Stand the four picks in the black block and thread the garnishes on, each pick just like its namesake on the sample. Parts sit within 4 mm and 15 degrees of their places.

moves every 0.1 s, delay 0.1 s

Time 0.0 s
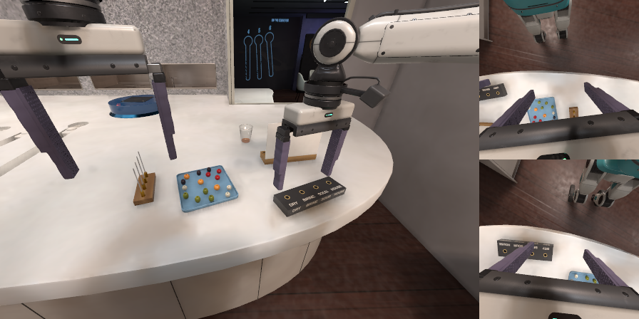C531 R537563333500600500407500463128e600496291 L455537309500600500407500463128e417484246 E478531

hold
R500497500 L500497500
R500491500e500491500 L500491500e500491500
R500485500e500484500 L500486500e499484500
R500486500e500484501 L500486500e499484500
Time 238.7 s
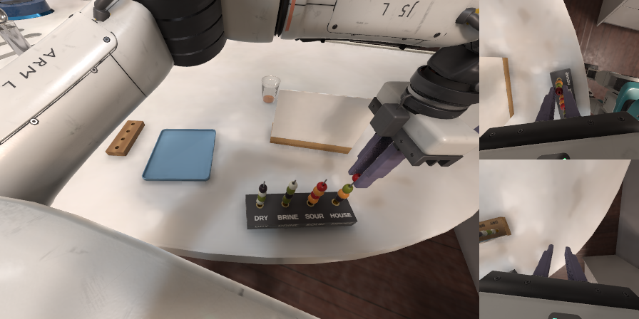C550 R638568321500600500583500444030e612509250 L560578300500600500497500400019e485509306 E520551

L500510500
L500505500
hold
hold
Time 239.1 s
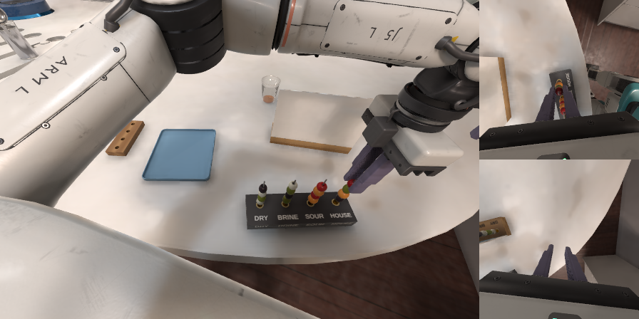C550 R638568321500600500583500444030e612509250 L560581300500600500497500400019e485510307 E520551

L500500500500500500512
hold
hold
hold
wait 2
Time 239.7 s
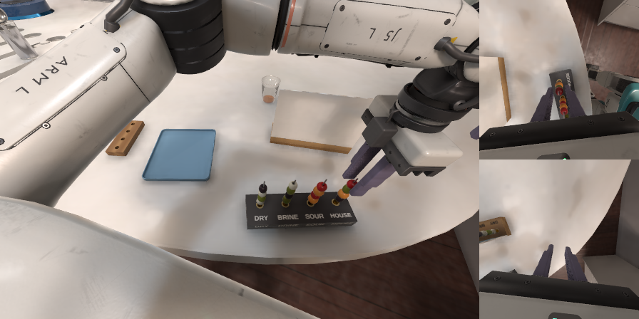C550 R638568321500600500583500444030e612509250 L560581300500600500497500400031e485510307 E520551

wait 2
L500495500
L500487500
L499476500
L497467499
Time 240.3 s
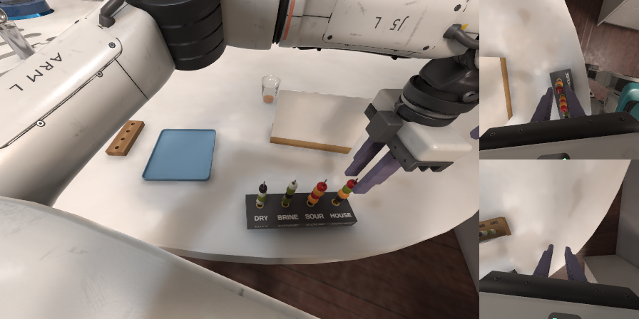C550 R638568321500600500583500444030e612509250 L560576300500600500497500400031e485508306 E520551

L490463496
L483463492
L475467489
L470472487e474479503
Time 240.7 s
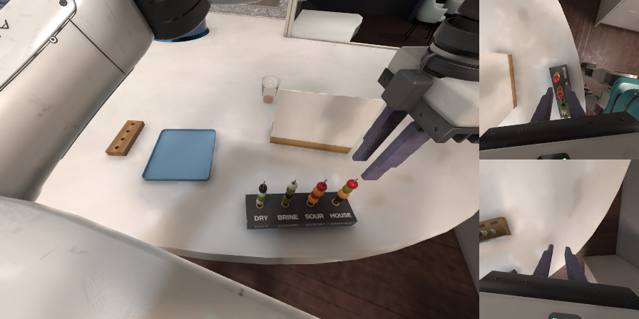C550 R638568321500600500583500444030e612509250 L553560297500600501497501400031e478499306 E520551

L472476488
L477480489
L484487492
L490493496
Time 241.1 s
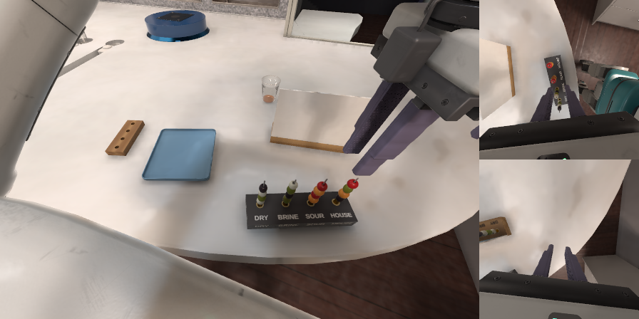C550 R638568321500600500583500444030e612509250 L543551292500600501497501400031e469493307 E520551

L496496498
hold
L500500500
hold
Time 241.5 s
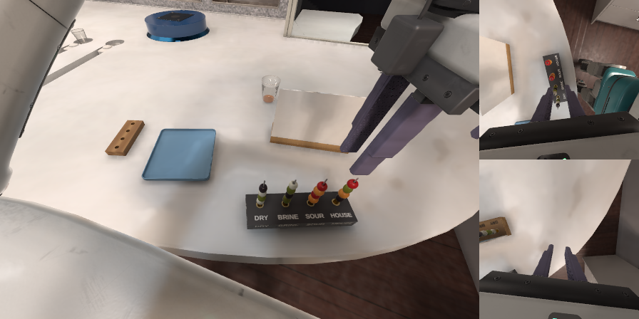C550 R638568321500600500583500444030e612509250 L542550292500600500497500400031e469492307 E520551

hold
hold
hold
hold
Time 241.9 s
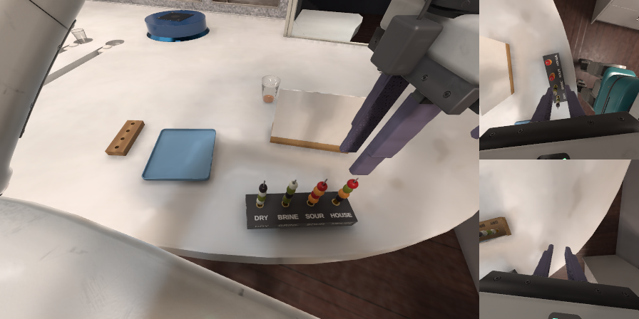C550 R638568321500600500583500444030e612509250 L542550292500600500497500400031e469492307 E520551

hold
hold
hold
hold
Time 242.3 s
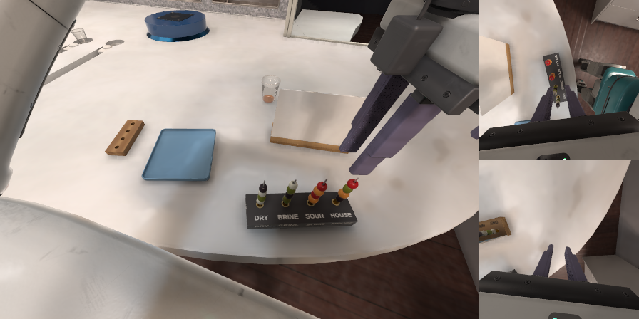C550 R638568321500600500583500444030e612509250 L542550292500600500497500400031e469492307 E520551

done
